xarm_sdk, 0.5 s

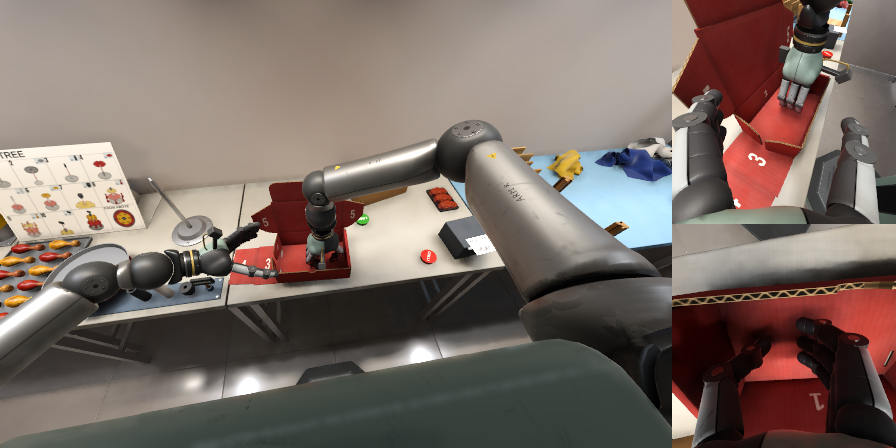R 491 -28 21, 1 0 -100, 7 100 0, 29, tips 0 -25 145, 23 22 146, 0 23 147, -23 23 146. L 468 137 151, 33 -85 -41, -93 -36 0, 126, tips 0 78 144, 23 -75 146, 0 -78 145, -23 -78 144. Base. Head -9 52. Camera 126 -10 666, 61 -9 -78, -15 -99 0
right.set_servo_cartesian([491.2, -27.9, 20.6, 179.9, 0.3, 176.2])
right.set_gripper_position(198)
right.move_thumb(0.0, -24.5, 144.8)
right.move_index(23.0, 22.5, 146.4)
right.move_middle(0.0, 22.6, 146.5)
right.move_ring(-23.0, 22.9, 146.4)
left.set_servo_cartesian([468.4, 136.9, 150.7, -179.3, -66.0, -69.5])
left.set_gripper_position(850)
left.move_thumb(0.0, 78.2, 143.5)
left.move_index(23.0, -75.5, 145.8)
left.move_middle(0.0, -77.8, 144.5)
left.move_ring(-23.0, -78.4, 144.4)
base.move(0.0, 0.0, 0.0)
head.move(-8.6, 51.6)

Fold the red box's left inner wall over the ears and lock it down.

right.set_servo_cartesian([491.4, -27.7, 11.0, 179.6, 0.2, 176.2])
right.set_gripper_position(202)
right.move_thumb(0.0, -24.0, 145.0)
right.move_index(23.0, 23.4, 146.8)
right.move_middle(0.0, 22.8, 147.1)
right.move_ring(-23.0, 22.4, 147.0)
left.set_servo_cartesian([506.4, 154.8, 158.5, -180.0, -67.6, -80.1])
left.set_gripper_position(835)
left.move_thumb(0.0, 72.7, 144.6)
left.move_index(23.0, -68.6, 146.8)
left.move_middle(0.0, -68.3, 146.4)
left.move_ring(-23.0, -68.4, 146.4)
base.move(0.0, 0.1, 0.0)
head.move(-8.5, 51.7)
